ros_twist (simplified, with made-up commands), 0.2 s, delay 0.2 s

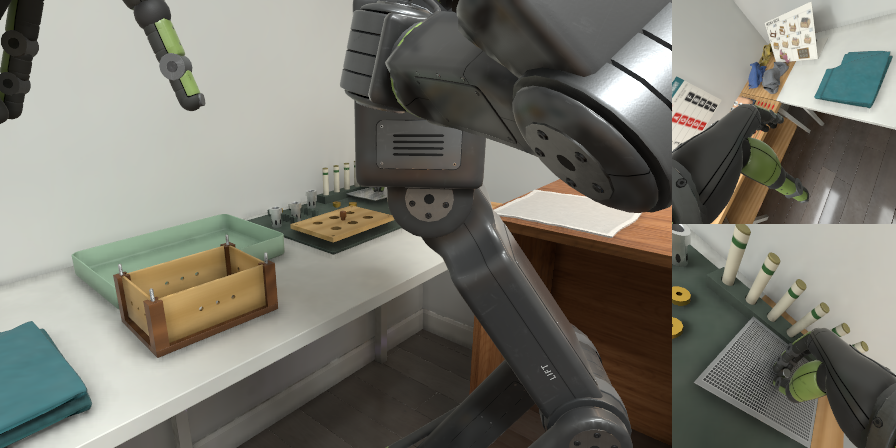R 199 -797 797, 0 1 -100, 87 -49 -1, 4, tips 15 36 124, 24 53 125, 7 59 125, -9 40 58, -21 41 53. L 201 478 1176, -1 0 -100, -94 -34 1, 96, tips 15 12 123, 21 -106 124, 4 -106 125, -13 -107 122, -28 -104 102. Base. Camera -26 768 1192, 22 -92 -31, -97 -22 -3

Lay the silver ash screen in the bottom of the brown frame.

right_twist: {linear: {x: 0.034, y: 0.027, z: 0.227}, angular: {x: 0.00, y: 0.00, z: 0.00}}
right_gripper: {position: 0.000}
right_thumb: {thumb_x: 0.000, thumb_y: 0.000, thumb_z: 0.000}
right_index: {index_x: 0.000, index_y: 0.000, index_z: 0.000}
right_middle: {middle_x: 0.000, middle_y: 0.000, middle_z: 0.000}
right_ring: {ring_x: -0.005, ring_y: 0.004, ring_z: -0.004}
right_little: {little_x: -0.001, little_y: 0.005, little_z: -0.009}
left_twist: {linear: {x: 0.000, y: 0.002, z: -0.001}, angular: {x: 0.00, y: 0.00, z: 0.00}}
left_gripper: {position: 0.096}
left_thumb: {thumb_x: 0.000, thumb_y: 0.000, thumb_z: 0.000}
left_index: {index_x: 0.000, index_y: 0.000, index_z: 0.000}
left_middle: {middle_x: 0.000, middle_y: 0.000, middle_z: 0.000}
left_ring: {ring_x: 0.000, ring_y: 0.000, ring_z: 0.000}
left_little: {little_x: 0.000, little_y: 0.000, little_z: 0.000}
cmd_vel: {linear: {x: 0.000, y: 0.000}, angular: {z: 0.00}}
